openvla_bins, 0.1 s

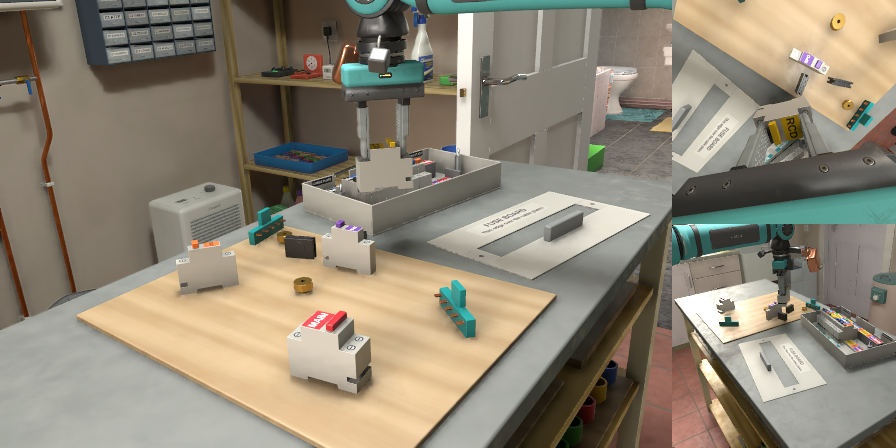R 70 -112 884, 5 94 35, -99 9 -10, 43. Base. Camera 377, -6 -93 -35

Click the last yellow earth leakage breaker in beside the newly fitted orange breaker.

134 121 145 130 143 133 76 128 128 128
